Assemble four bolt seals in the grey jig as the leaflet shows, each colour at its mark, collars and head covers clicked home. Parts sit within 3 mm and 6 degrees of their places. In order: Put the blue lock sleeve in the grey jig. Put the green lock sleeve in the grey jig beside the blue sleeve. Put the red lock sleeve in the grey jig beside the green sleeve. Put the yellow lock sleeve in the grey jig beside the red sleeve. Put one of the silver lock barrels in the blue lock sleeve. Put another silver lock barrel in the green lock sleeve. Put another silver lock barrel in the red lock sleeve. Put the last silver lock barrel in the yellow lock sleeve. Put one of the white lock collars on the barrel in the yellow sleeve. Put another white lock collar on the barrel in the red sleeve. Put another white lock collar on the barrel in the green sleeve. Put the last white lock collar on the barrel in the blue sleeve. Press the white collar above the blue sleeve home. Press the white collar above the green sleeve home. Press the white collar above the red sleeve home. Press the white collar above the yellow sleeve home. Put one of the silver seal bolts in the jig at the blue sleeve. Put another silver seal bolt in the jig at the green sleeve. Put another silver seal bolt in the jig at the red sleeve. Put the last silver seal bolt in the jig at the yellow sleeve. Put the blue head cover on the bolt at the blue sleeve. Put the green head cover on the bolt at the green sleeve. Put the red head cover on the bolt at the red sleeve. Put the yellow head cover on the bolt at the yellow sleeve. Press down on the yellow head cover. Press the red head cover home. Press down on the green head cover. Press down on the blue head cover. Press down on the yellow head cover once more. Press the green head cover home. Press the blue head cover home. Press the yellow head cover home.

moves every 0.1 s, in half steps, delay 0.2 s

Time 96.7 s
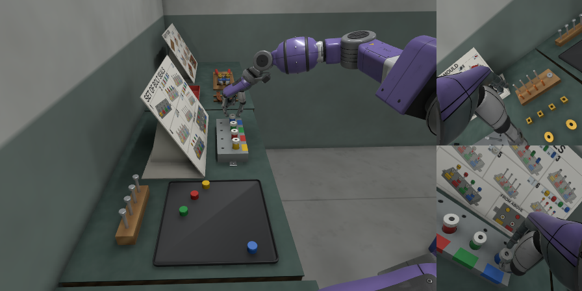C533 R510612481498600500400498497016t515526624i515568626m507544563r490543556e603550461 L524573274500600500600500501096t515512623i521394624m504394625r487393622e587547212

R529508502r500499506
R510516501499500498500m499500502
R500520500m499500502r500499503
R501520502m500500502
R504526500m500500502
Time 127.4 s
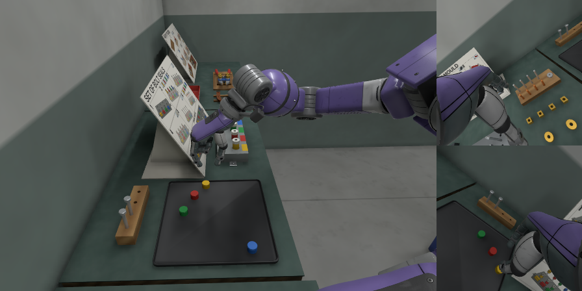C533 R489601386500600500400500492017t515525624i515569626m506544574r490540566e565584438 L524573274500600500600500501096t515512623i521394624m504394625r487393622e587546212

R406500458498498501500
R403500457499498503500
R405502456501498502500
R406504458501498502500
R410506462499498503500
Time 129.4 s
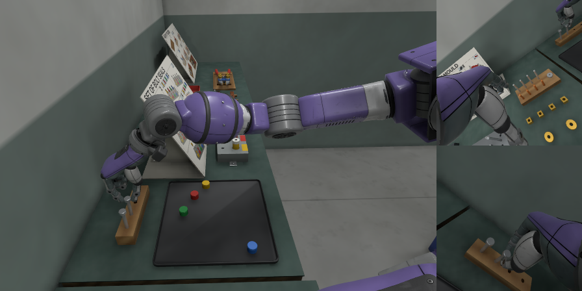C533 R444609364500600500401500489005t515532625i516560626m506544574r490540566e536575396 L524573274500600500600500501096t515512623i521394624m504394625r487393622e587546212

R500480500t501512496i501489496m500500497r500500497
R500464500m500500497r500500497
R503452501t501512496i502488496m500500497r500500497
R516452507i502487496m500500497r500500497
R532462516500502500500m500500497r500500497e509498543
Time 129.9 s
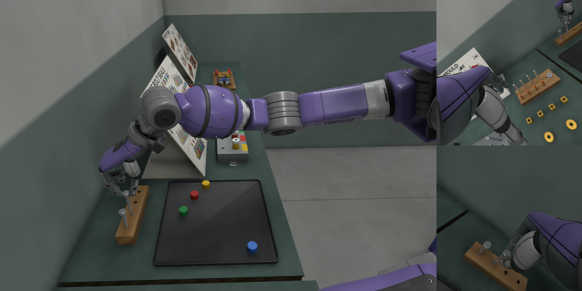C533 R444603364500600500401500488004t515533624i516559626m506544571r490540562e536573397 L524573274500600500600500501096t515512623i521394624m504394625r487393622e587546212

R562476531e525522571
R587490542499502498500m500500497r500501497e541540585
R597500547499502498500e549540587
R599502546501502497500m500500497e554532584
R601502545501502497500m500500497r500501499e558524579
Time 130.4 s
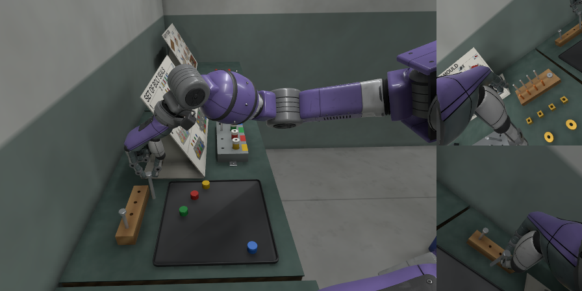C533 R460596372499600500401499490004t515533624i516558626m507544567r490541558e541576411 L524573274500600500600500501096t515512623i521394624m504394625r487393622e587546212

R599504546
R600502552499502498500
R593502559m500501499r500501499
R578502573501502497500
R559504588500502496500
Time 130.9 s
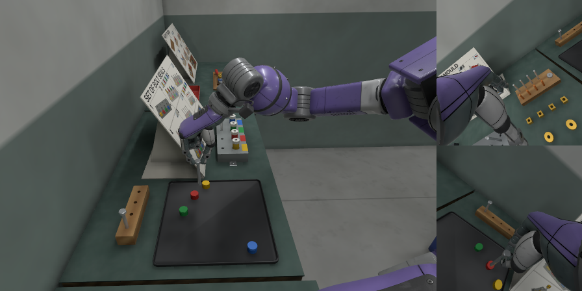C533 R487596385498600500400498492004t515533624i516558626m507544564r490542556e558582433 L524573274500600500600500501096t515512623i521394624m504394625r487393622e587546212

R537504602498502497500
R517502608499502498500
R506500613502504499500e570454547
R504500609
R504502609500502500500
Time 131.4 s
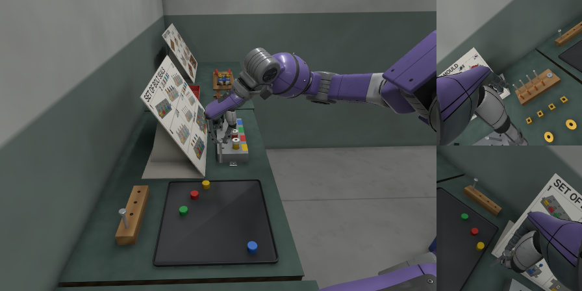C533 R499597411500600500400500494004t515533624i516558626m507545563r490543556e580577451 L524573274500600500600500501096t515512623i521394624m504394625r487393622e587546212

R503502612
R503502607500502500500
R503506603500504500500
R503514577
R501518553
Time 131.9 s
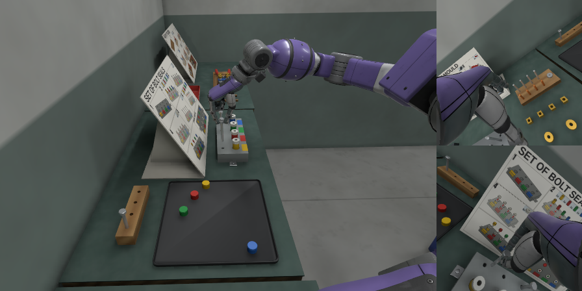C533 R500598442500600500400500496004t515533624i516558626m507545563r490543556e595564459 L524573274500600500600500501096t515512623i521394624m504394625r487393622e587546212

R500512528
R500504507
hold
hold
hold
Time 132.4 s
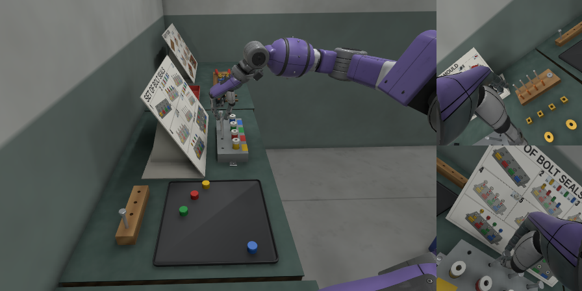C533 R500601451500600500400500497004t515533624i516558626m507545563r490543556e598561460 L524573274500600500600500501096t515512623i521394624m504394625r487393622e587546212

hold
hold
R501500497
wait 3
R501502502500500504500
R501506502500500507500
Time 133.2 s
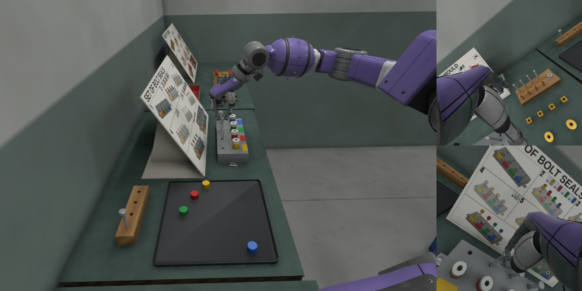C533 R500601451500600500400500497004t515533624i516558626m507545563r490543556e598561460 L524573274500600500600500501096t515512623i521394624m504394625r487393622e587546212

R501506502
R500506500501500502500
R500508500
R500508500
R500506500
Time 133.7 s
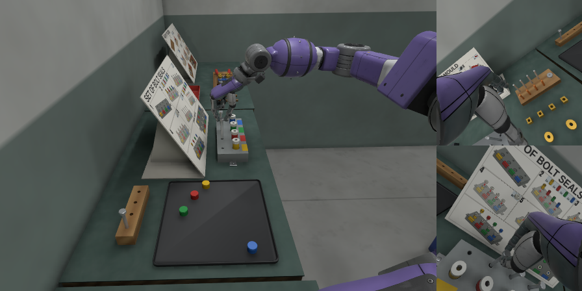C533 R500602451496600500400496497004t515533624i516558626m507545563r490543556e600558460 L524573274500600500600500501096t515512623i521394624m504394625r487393622e587546212

hold
hold
hold
R500508500
R500516500
R500518500
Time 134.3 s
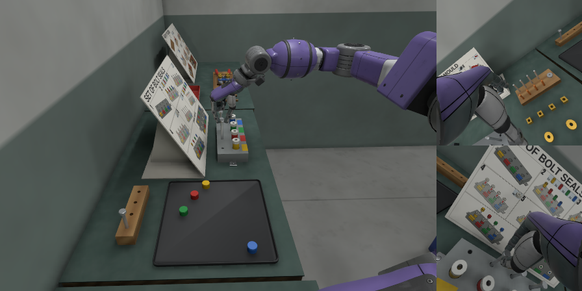C533 R500603451496600500400496497004t515533624i516558626m507545563r490543556e600558460 L524573274500600500600500501096t515512623i521394624m504394625r487393622e587546212

R500518500
R500518500
R500516500
R500510500
hold
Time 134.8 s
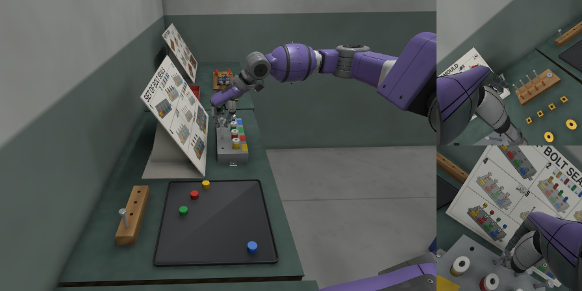C533 R500608451497600500400497497004t515533624i516558626m507545563r490543556e600559460 L524573274500600500600500501096t515512623i521394624m504394625r487393622e587546212

hold
Rt501509498i502491497
R498502501t500503499i500497499
Rt500499500i500501500
Rt500499500
R500500500t500498500i500502500
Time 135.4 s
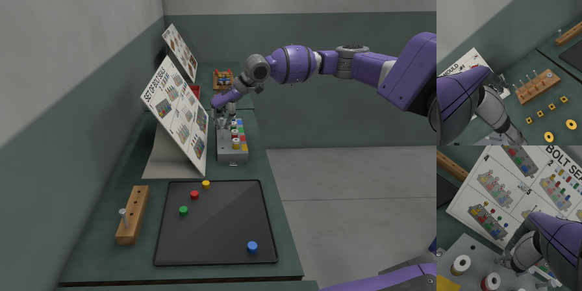C533 R500610451496600500400496497005t515532624i516559626m507545563r490543556e600559460 L524573274500600500600500501096t515512623i521394624m504394625r487393622e587546212

R502494499t500498500i499502500
R501474495t500495500i499507500m500500502r500499502
R500456484t500493500i499509500m500501504r500499505
R497462448t500496500i500507499m500499505r500499505
R498480413500498500500i500503499m499498507r500499506
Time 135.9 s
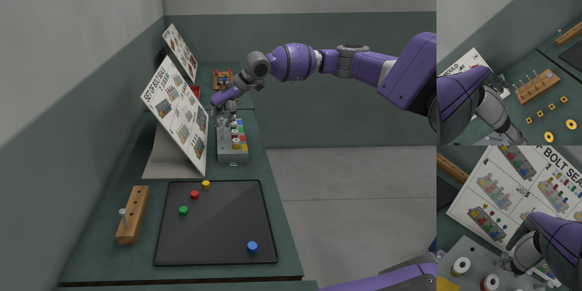C533 R500606450496600500400496497013t515527624i515565626m507545564r490542557e600559460 L524573274500600500600500501096t515512623i521394624m504394625r487393622e587546212

R497490397r500499505
R495496394499498498500m500499504r500499504
R495500394m500500502
R496500391499498498500m500500502
R496500395
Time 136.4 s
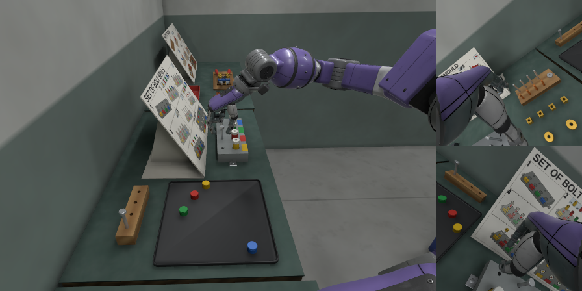C533 R499601425497600500400497495017t515524624i515570625m506543572r490540565e593568458 L524573274500600500600500501096t515512623i521394624m504394625r487393622e587546212

R494502392500496500500
R487502394e428536452
R475500399499498498500
R457500407499498498500
R438500418501498497500
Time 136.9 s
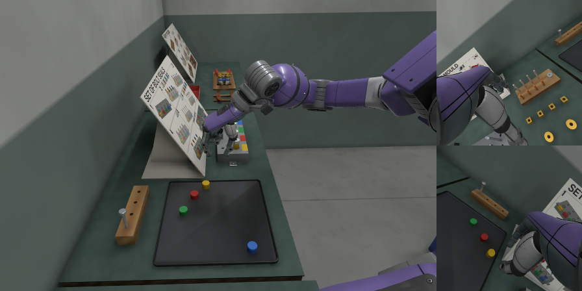C533 R496602396497600500400497493017t515524624i515570625m506543574r490540566e576581447 L524573274500600500600500501096t515512623i521394624m504394625r487393622e587546212

R423500429502496499500
R417500438500496500500
R412500441
R410500442
R411502443498498501500
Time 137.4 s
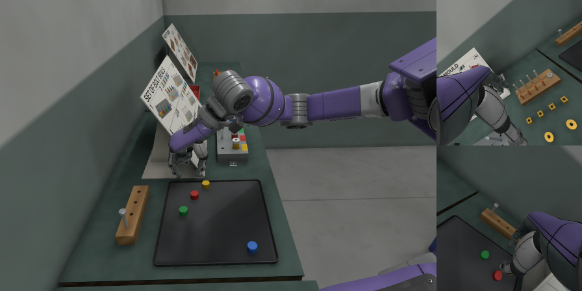C533 R477601375500600500400500491017t515524624i515570625m506543574r490540566e553585426 L524573274500600500600500501096t515512623i521394624m504394625r487393622e587546212

R409502444
R410502446501498502500
R416506447501498502500
R436514461
R455518475
